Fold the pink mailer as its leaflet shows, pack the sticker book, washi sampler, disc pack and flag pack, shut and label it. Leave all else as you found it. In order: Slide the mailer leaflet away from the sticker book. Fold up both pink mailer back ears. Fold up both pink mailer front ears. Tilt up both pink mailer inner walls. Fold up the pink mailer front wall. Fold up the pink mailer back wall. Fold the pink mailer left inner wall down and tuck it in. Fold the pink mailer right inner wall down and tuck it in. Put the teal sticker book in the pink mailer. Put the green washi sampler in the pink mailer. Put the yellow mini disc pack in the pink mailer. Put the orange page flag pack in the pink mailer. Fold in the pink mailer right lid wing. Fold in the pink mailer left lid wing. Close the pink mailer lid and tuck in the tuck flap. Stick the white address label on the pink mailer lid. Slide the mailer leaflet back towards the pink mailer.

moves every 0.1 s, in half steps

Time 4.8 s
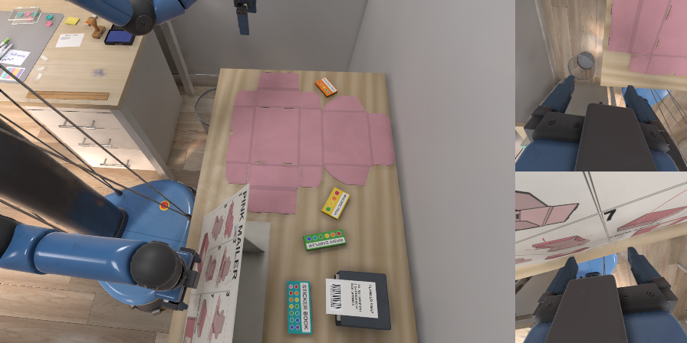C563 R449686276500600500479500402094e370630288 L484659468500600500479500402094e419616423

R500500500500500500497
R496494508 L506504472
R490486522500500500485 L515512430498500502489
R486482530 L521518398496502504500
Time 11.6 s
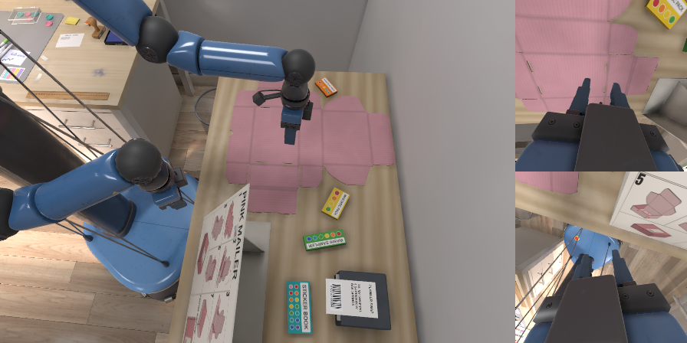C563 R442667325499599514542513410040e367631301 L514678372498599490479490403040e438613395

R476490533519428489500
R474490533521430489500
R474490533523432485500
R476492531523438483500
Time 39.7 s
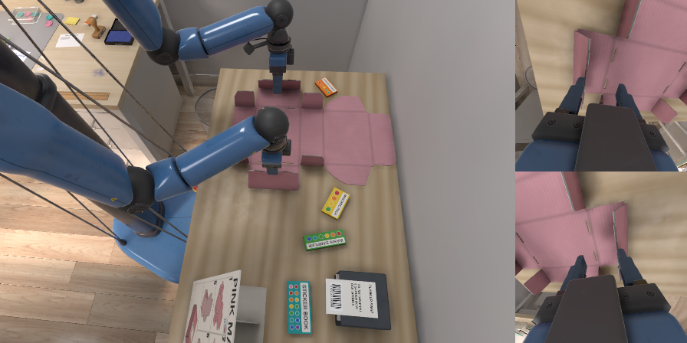C563 R501688356501599516493516402060e428639316 L507688430499599485493485401060e429639421

R496464448492500500500 L505464548506500499500
R498470458492498500500 L500470541506502499500
R501486488494486499500 L495482521506508499500
R506502520497472497509 L491492502505514497497
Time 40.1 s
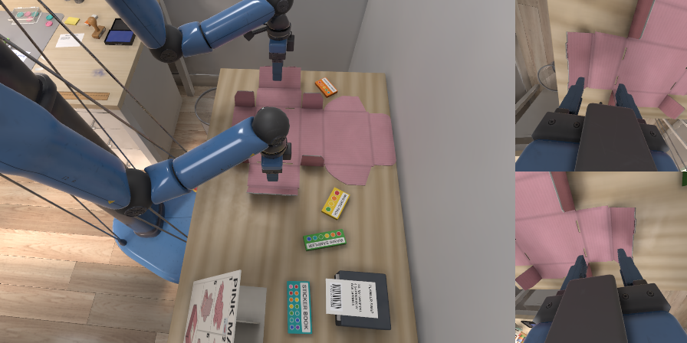C563 R501683351501599511500511401060e427639315 L507682436499599489489489401060e431638423

R513516548499452494500 L476504478505530495500
R517522566500436490519 L464510461506544493500
R517524574500428490500 L455514448506556491500
R517524576502428490521 L450516443506562491500
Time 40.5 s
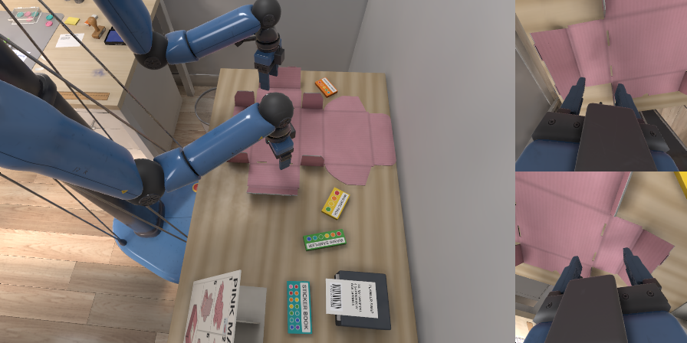C563 R505688366502599511548509413085e433638320 L498685427502600494454496412057e421640419

R518524570503432488500 L448516440506564493491
R522524565503436488506 L450516443506562493486
R525526557502436490500 L450518449506558493500
R529528552504436491500 L451520453505556495497
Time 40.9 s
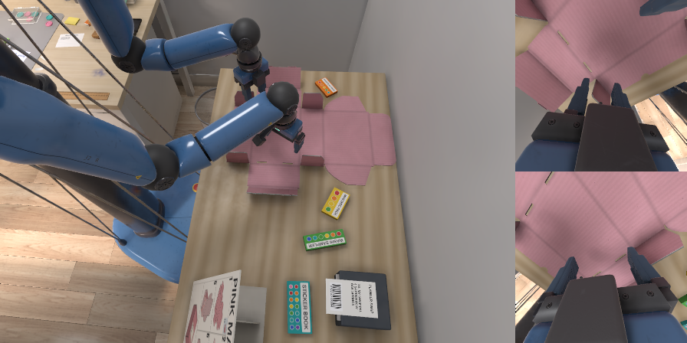C563 R510694379503599514585505447093e440635327 L487689415505600498418503442040e406641417

R532534545507434489500 L449526457505558495500
R532538538507434489500 L444532458503560495500
R523534526506450491500 L444536460503560495500
R512532511505466495500 L449536465506560493500
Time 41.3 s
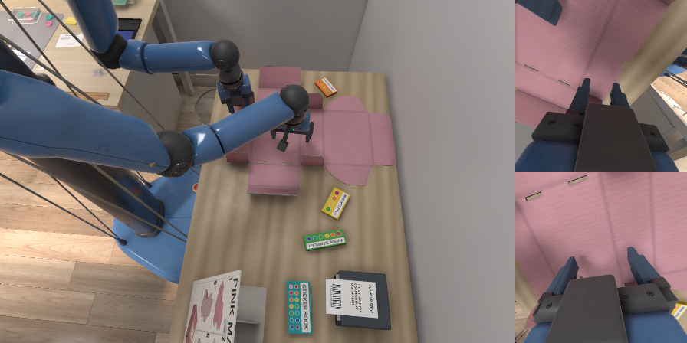C563 R516702387502598520599501488093e448630332 L475696406508600499401508485040e393639420

R503538503502482499500 L462530477505550495500
R502540500500496498500 L477522486503534497500
R500526500 L489512493500518498500
R498518500
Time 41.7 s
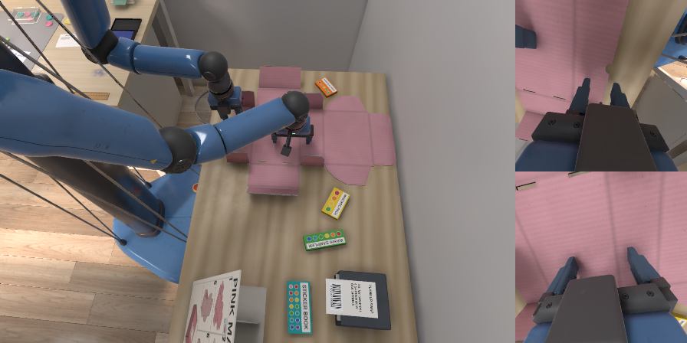C563 R516706387502598521600500493093e450629334 L470700403511599499401511508040e387637423

hold
hold
hold
L504500501
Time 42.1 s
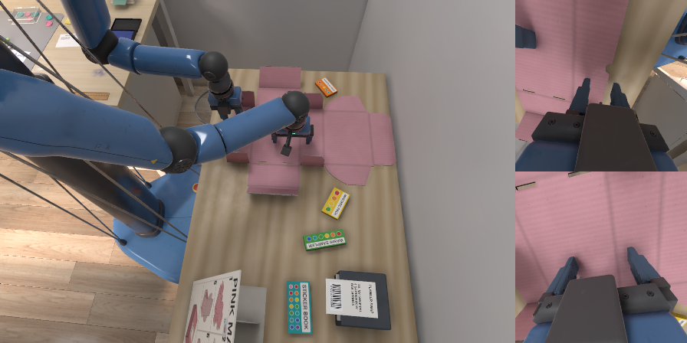C563 R516706387502598521600500493093e450629334 L470700403511599499401511508040e387638423

L506500501
hold
hold
hold
R498526500 L505520503
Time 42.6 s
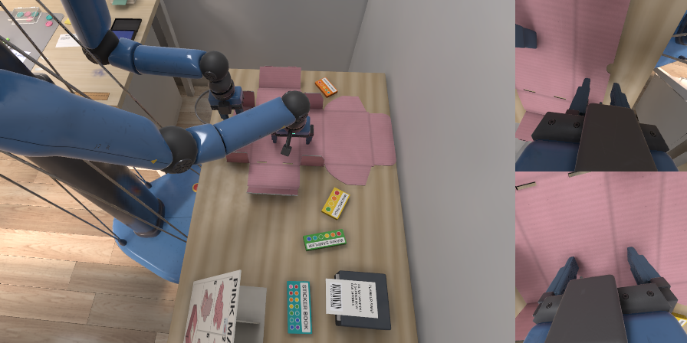C563 R516706387502598521600500493093e451628334 L471700403511599499401511508040e388638422

R498534500 L507536506
R494536499 L507536506
R490536500 L509528504
L522516501
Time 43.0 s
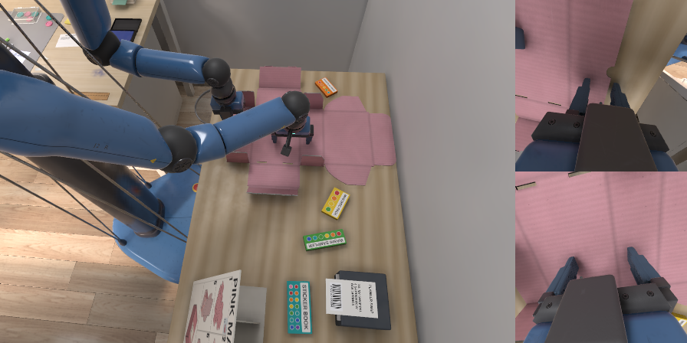C563 R516706387502598521600500493093e451628334 L472707404510599499401510508041e390638422

L531502499
L527494500
L523484499
L523476499
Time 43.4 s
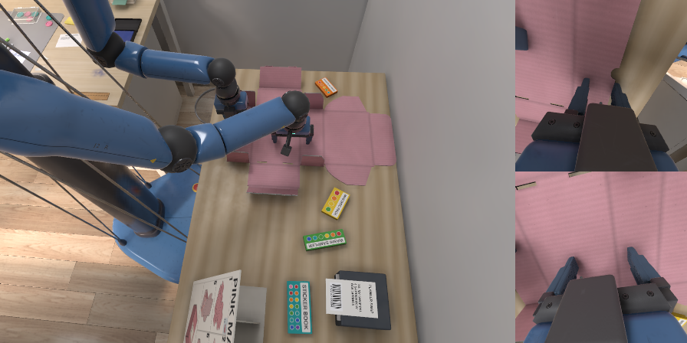C563 R516706387502598520600500492093e451628334 L473706404508600499401508508042e391639421

L525474498
L527472498
L529472499
L532474497
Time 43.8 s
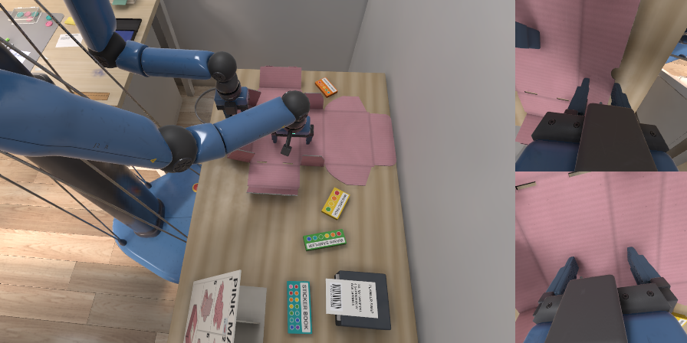C563 R516706387502598520600500492093e451628334 L474700404508600499401508508043e392639421

L527482498
L506502499498500491500
L483524502499500487500
L481540502499500485500
